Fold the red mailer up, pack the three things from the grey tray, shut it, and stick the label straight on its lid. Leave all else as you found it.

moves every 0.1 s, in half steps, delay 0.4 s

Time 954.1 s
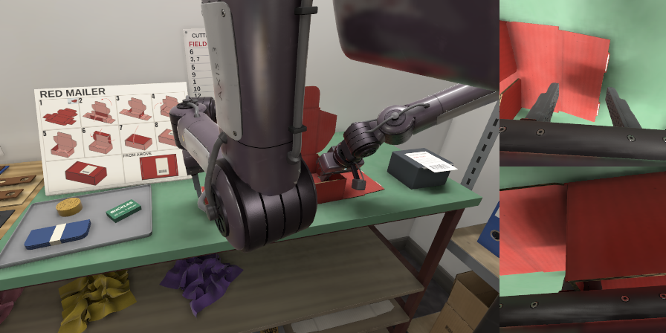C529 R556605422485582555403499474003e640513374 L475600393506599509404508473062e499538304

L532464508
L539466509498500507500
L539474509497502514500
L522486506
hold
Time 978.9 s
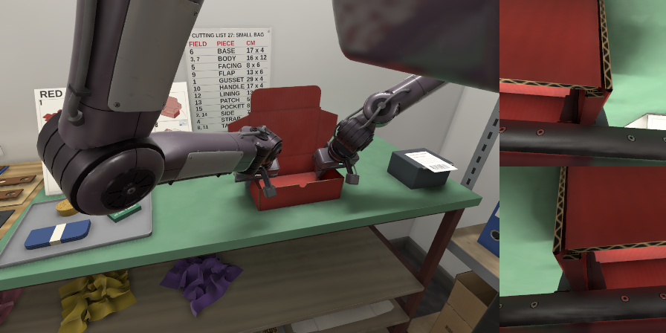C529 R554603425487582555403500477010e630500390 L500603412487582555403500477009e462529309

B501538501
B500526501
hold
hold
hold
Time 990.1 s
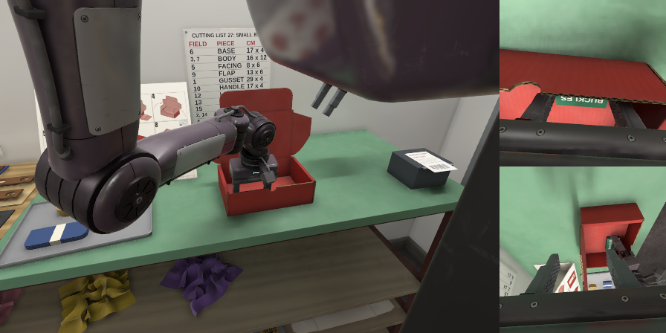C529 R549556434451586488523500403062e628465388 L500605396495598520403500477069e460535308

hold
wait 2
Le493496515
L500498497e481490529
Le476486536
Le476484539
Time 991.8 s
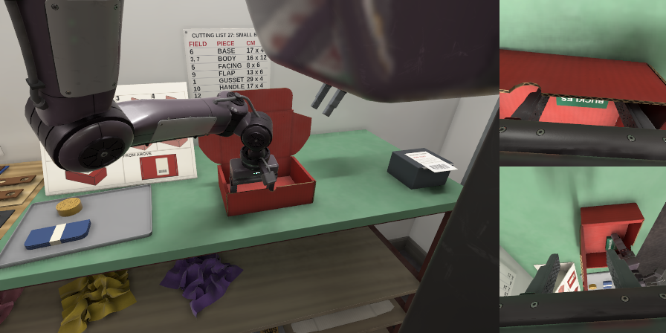C529 R549556434451586488523500403062e628465387 L500605396495598520403500477084e447526327

L500416492500516500500e485480517
L493408487500528500500e477472516
L468422481500534500500e452456510
L441446476500534500500e428444494
L417474471500534500500e419448464
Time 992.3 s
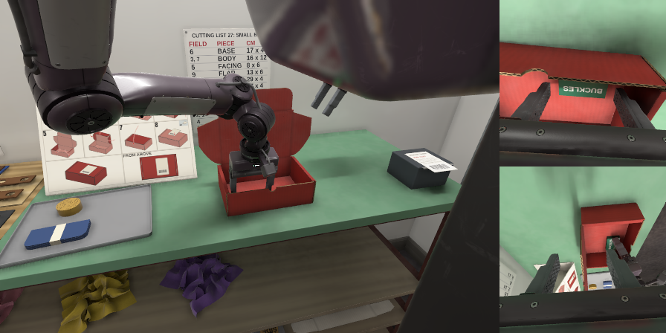C529 R549556434451586488523500403062e628465387 L500596396495598521402500479084e441517337

L403492471499534499500e422454442
L399498469499532499500
L400498471500532500500
L400500471500532500500
L402500469500532500500
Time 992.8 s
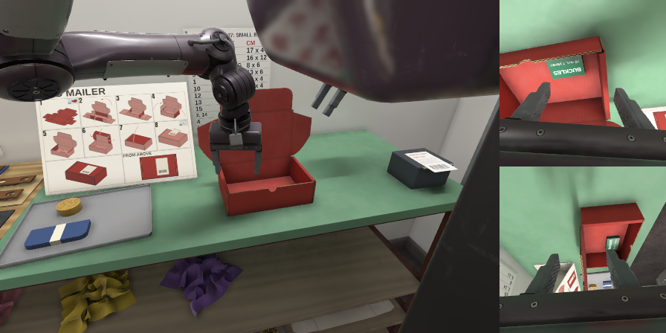C529 R550556434451586488523500403062e628465387 L489581391501598521400500507084e427506334

L402498472500532500500
L402498472500532500500
L400500471500532500500
L400500471500532500500
L400498471501532501500
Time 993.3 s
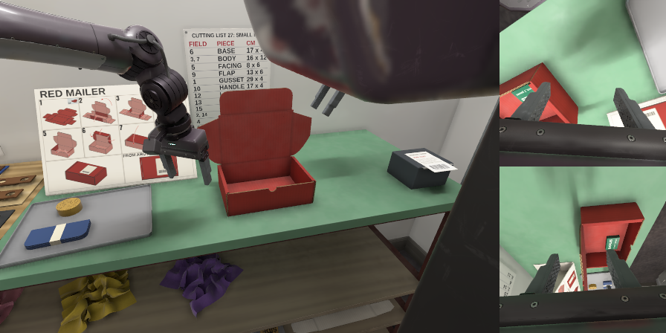C529 R549556434451586488523500403062e628465387 L459581383509598519408500540084e408490310

L402498469501532501500
L402500469500532500500
L402500469500532500500
L403498471500532500500
L402498472500532500500
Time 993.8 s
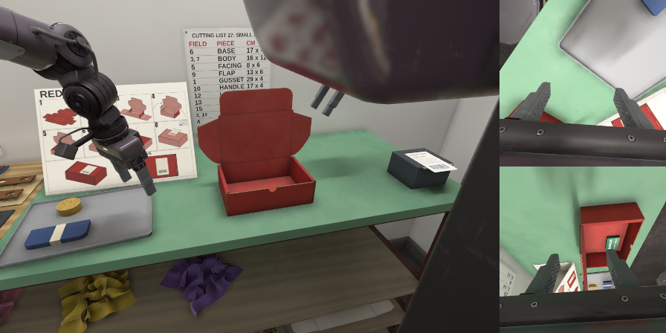C529 R549556434451586488523500403062e628465387 L431581375514598516425500566084e404479298

L403500471500532500500
L412512471500534503500
L441544479500534503500e505526540
L473566489500530500500
L492544497501518501500
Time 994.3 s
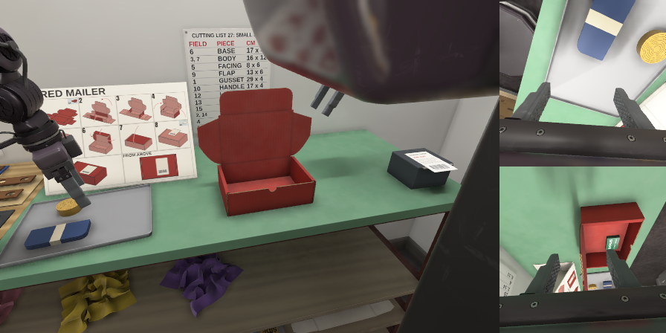C529 R549556434451586488523500403062e628465388 L403581368519598511448500585084e403476296

hold
L503498497
hold
L503504497500500500494
L501526499
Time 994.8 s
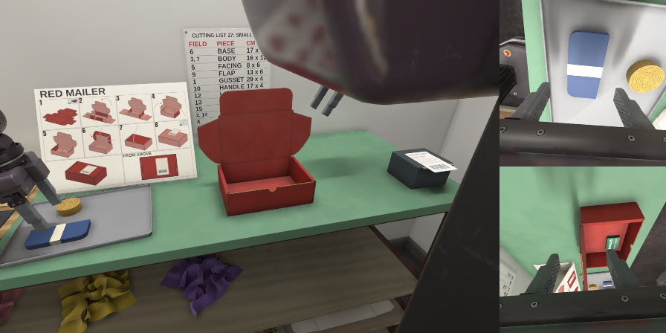C529 R549556434451586488523500403062e628465387 L391592364520598507470500595084e405481303

L499546499
L500550497
L501542499
L503528497
L503514497
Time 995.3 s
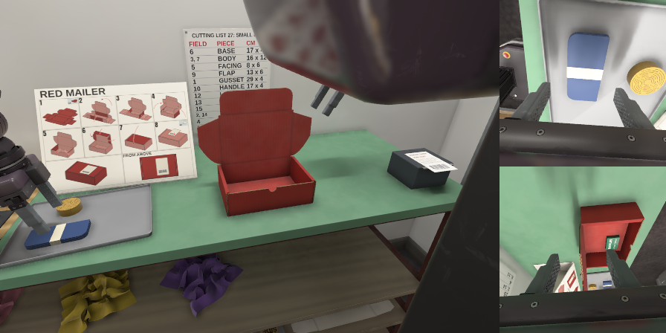C529 R549555434451586488523500403062e628465388 L391596364520598507470500595084e406485306

L503504497
hold
L501498499
hold
L503498500500500500474
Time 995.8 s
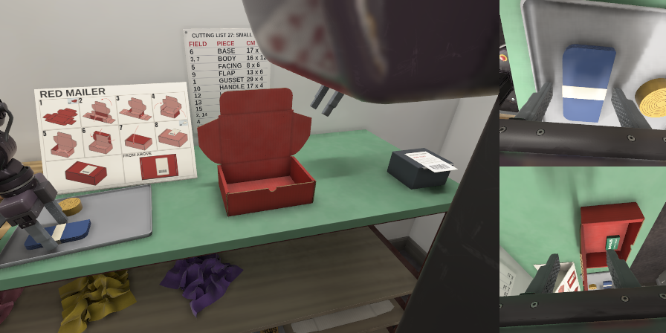C529 R549556434451586488523500403062e628465387 L391604364520598507470500595078e408489309

hold
hold
hold
hold
hold
L503486497
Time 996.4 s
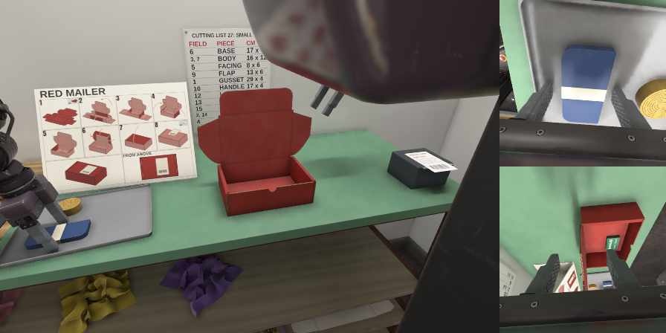C529 R549556434451586488523500403062e628465387 L391605364520598507470500595078e408489309

L501448499500492500496
L503410500500482500500
L517402503500474500500
L534416509500470500500
L548444515500466500500
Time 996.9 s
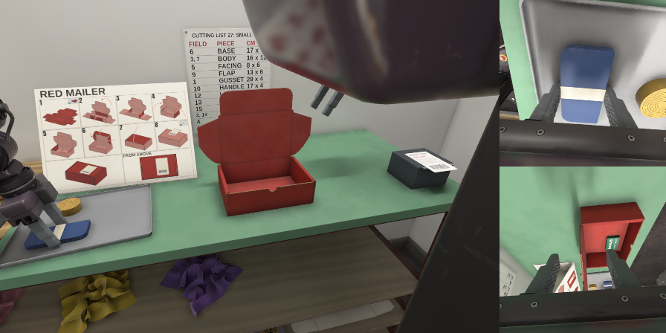C529 R549556434451586488523500403062e628465387 L391602364520598506469500595056e406487306

L557470523500464500500
L566488526500464500500
L569496526500464500500
L570496524501462499500
L569496523501462499500
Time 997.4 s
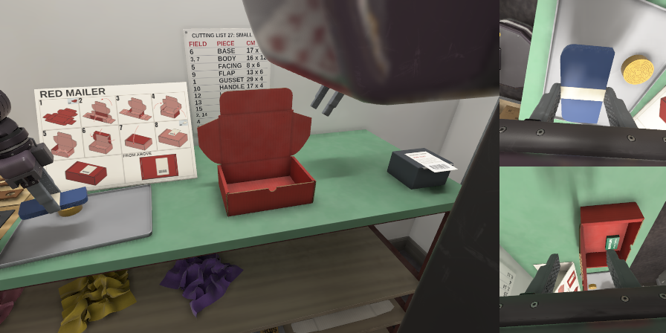C529 R549555434451586488523500403062e628465388 L399582367517598512444500583056e403476296

L569498523500464500500
L569498526500464500500
L569498526500464500500e505520528
L569498523500464500500
L567496524500464500500
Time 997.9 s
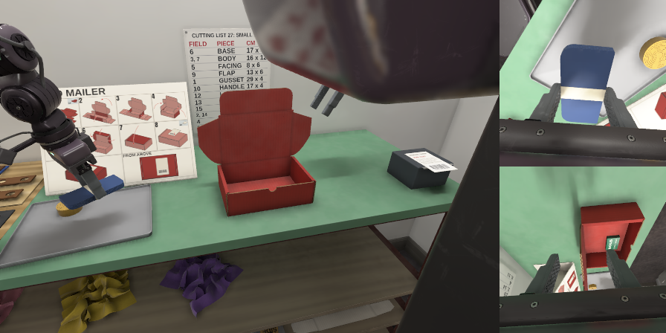C529 R549556434451586488523500403062e628465387 L417581374512598517419500558056e404478297

L567498521500464500500
L569496523500464500500
L569498523500462500500
L574498526500462500500
L584498528500464500500
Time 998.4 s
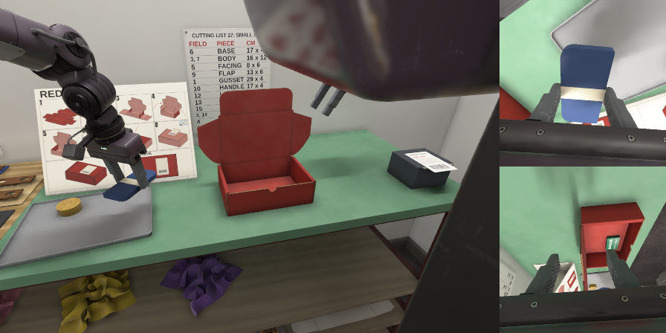C529 R549556434451586488523500403062e628465388 L434581381506598520405500531056e405483302

L591498529500470500500
L598500531500476500500
L601502528500484500500e558542578
L601502528500490500500e562534576
L601502528501494499500
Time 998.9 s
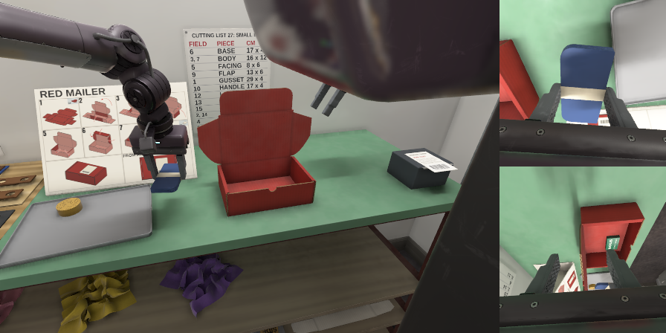C529 R549556434451586488523500403062e628465388 L456581389498598520400500493056e414498319

L603504527501496499500
L601504525500496500500
L600502526500496500500
L601502528501496501500
L601502528
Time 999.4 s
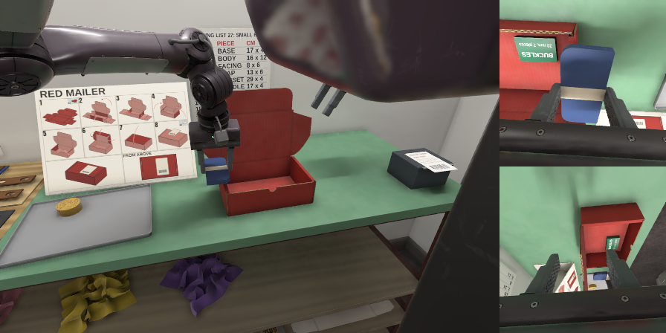C529 R549556434451586488523500403062e628465387 L484582398496598520402500481056e431508338

L600502526501498499500
L589502523501496499500e581492539
L552500511
hold
L496498496
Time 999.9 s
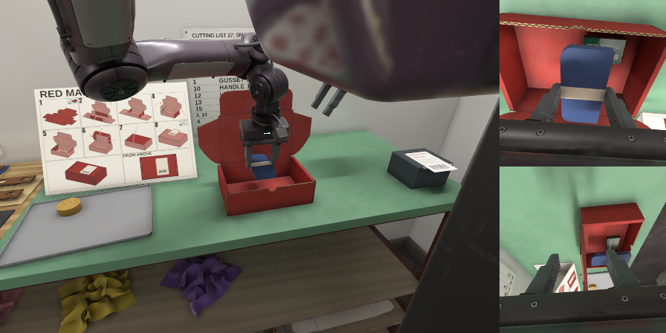C529 R550556434451586488523500403062e628465387 L512583406495598520402499478056e456511352

hold
hold
L500504497
L501532499
L500562500
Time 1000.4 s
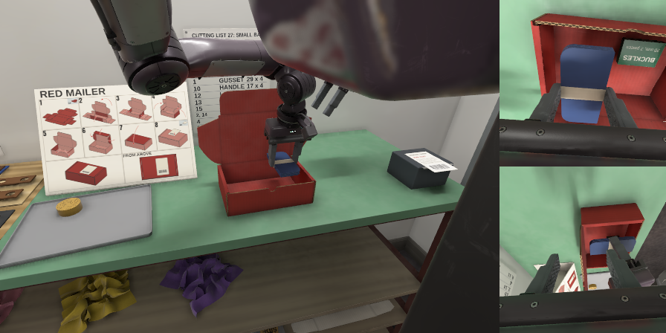C529 R549556434451586488523500403062e628465388 L522584409495598521403500477056e462510355

L496576501
L494574500
L496556498
L497536497
L499514499
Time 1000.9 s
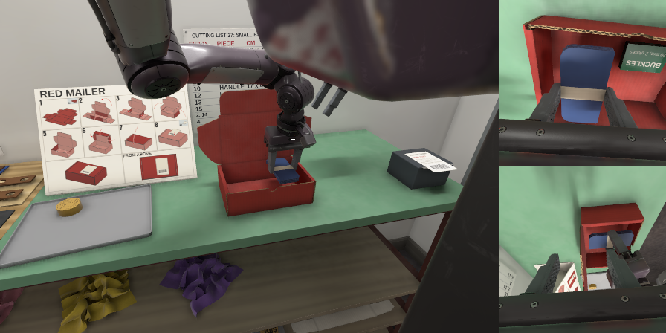C529 R550556434451586488523500403062e628465387 L522591409495598520403500477056e463512354

hold
L499498499
hold
L497498497500500500522
hold
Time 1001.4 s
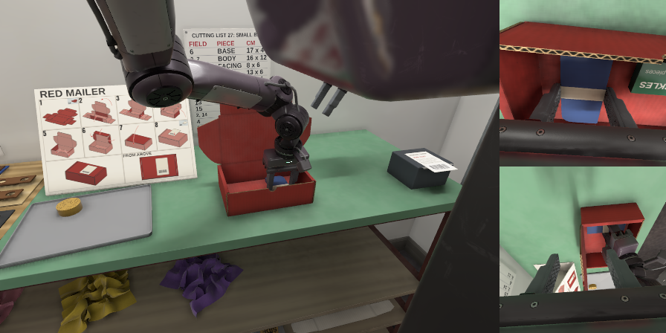C529 R549556434451586488523500403062e628465387 L522605409495598521403500477056e464514352

hold
hold
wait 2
L499494499
L499470499
L499440496e491486511
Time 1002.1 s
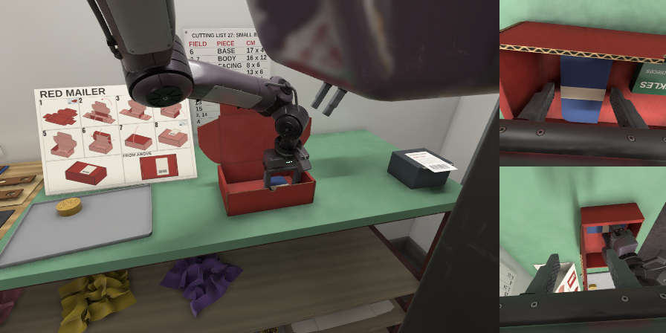C529 R549556434451586488523500403062e628465387 L522605410495598521403500477078e465514352

L497416491e488482514
L492406486e487486510
L465420478e468490498
L433444473e439482494
L409472471e415466492
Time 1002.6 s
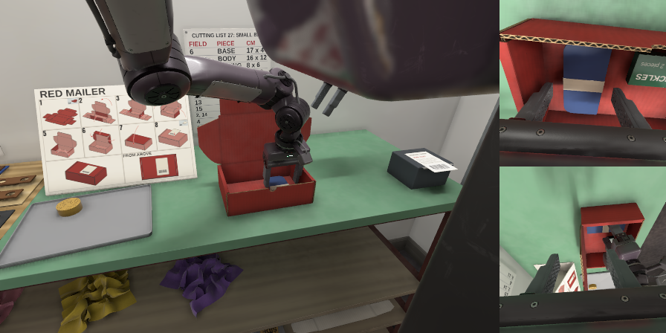C529 R549556434451586488523500403062e628465387 L522596409495598521403500477078e462512353

L398492468e407462481
L395500468e412474462
L398500468e421482451
L400500468
L400498471
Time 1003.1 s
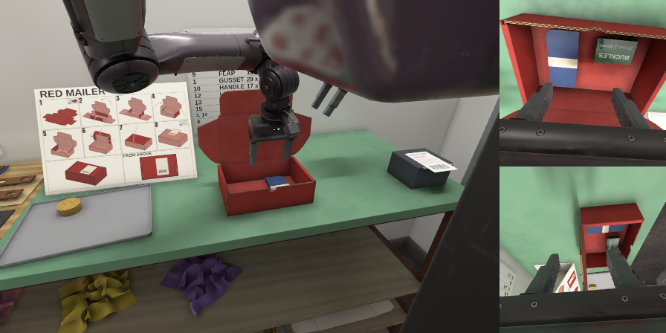C529 R550556434451586488523500403062e628465387 L506581404495598521403500477078e443506350

L397498471
L397500471
L397500473
L397500476
L396498483
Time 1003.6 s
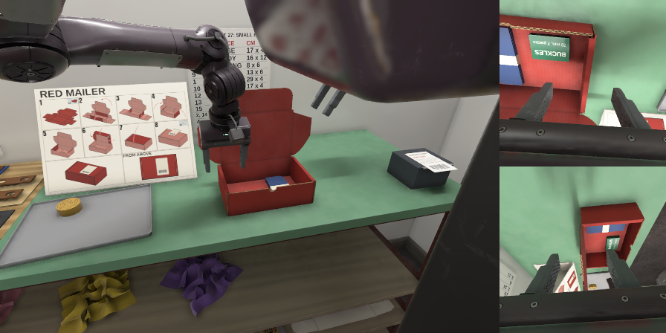C529 R549556434451586488523500403062e628465387 L478581396495598521403500477078e422500333

L396498489
L396500492
L398500495
L397498496
L395498495
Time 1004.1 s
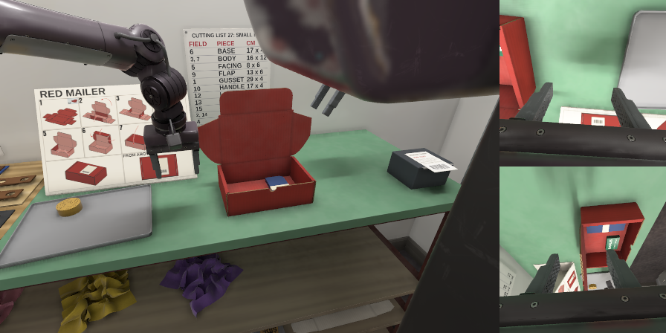C529 R549556434451586488523500403062e628465387 L453581390495598521403500477078e411493319

L397498493
L398498495
L397498496
L398498495
L398500495
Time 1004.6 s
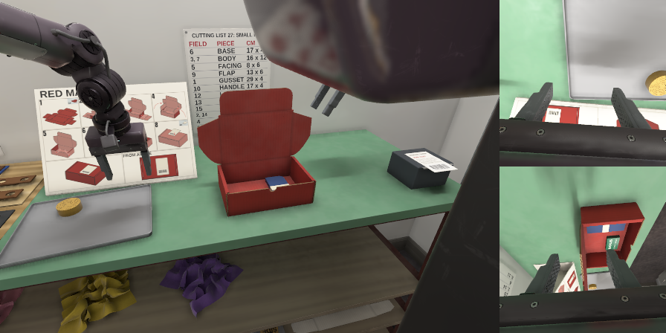C529 R549556434451586488523500403062e628465387 L421581389495598521403500477078e406484307

L404506495
L431538497e508514534
L462566498e515530539
L487550498
hold
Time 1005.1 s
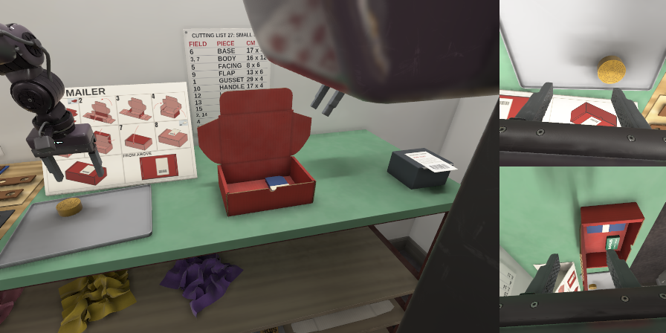C529 R549556434451586488523500403062e628465387 L392581388495598521403500477078e405483306

hold
L503496497
hold
L501502499
L499524499
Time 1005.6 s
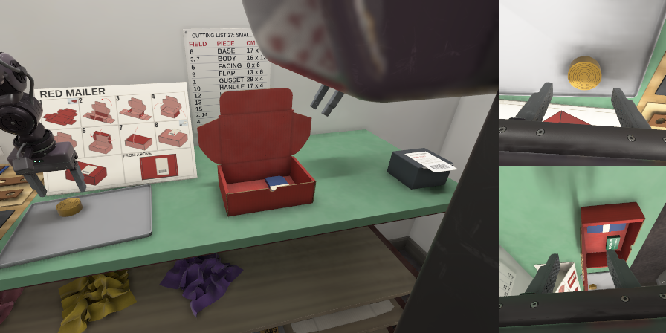C529 R549556434451586488523500403062e628465387 L384592388495598521403500477078e407487311

L497546500
L499550501
L500542497
L502528496
L503516497
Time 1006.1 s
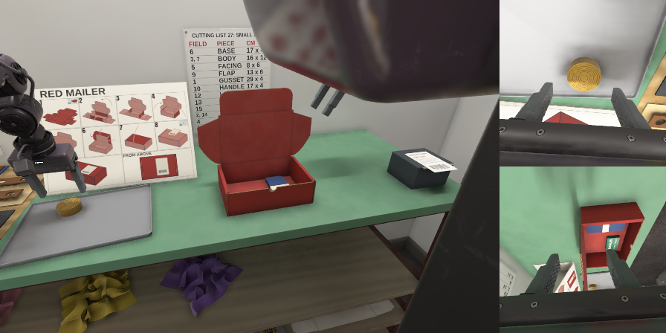C529 R549556434451586488523500403062e628465387 L384595388495598520403500477078e409490313

L503506497
hold
L501498499
hold
hold
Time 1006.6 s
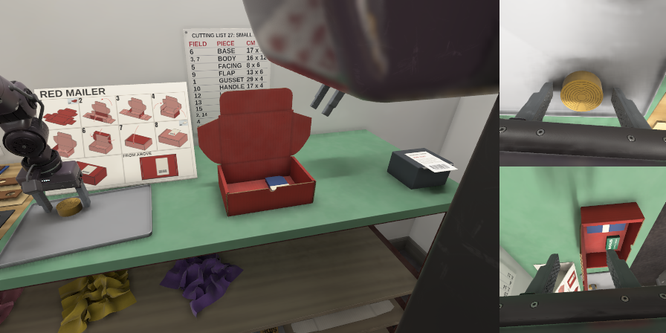C529 R549556434451586488523500403062e628465387 L383604388495598521403500477078e411494316

hold
hold
L503496497
hold
L503496497
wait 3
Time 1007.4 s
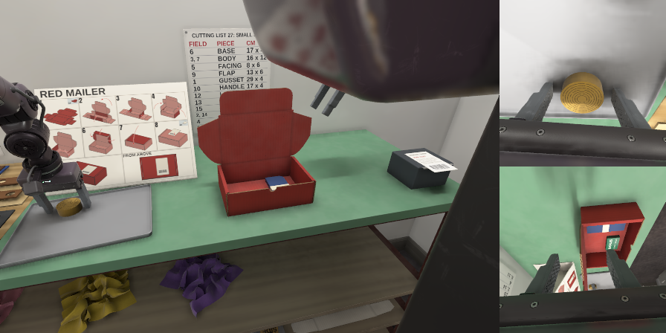C529 R549556434451586488523500403062e628465387 L383604388495598521403500477078e411494316

L503498497500500500472
hold
hold
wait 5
L501474499
L501432499
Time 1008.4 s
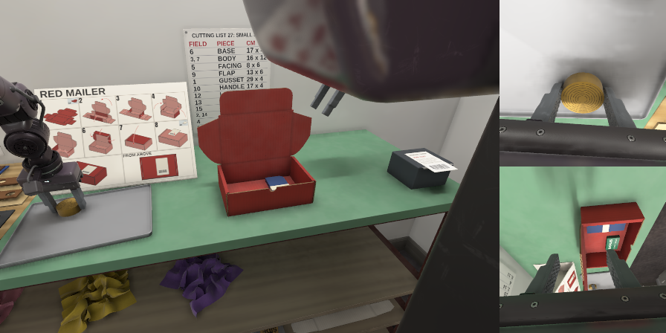C529 R549556434451586488523500403062e628465387 L383604388495598521403500477053e411494316

L511404497
L528400498
L554422498
L581454501
L599480502e499494501
L605494503
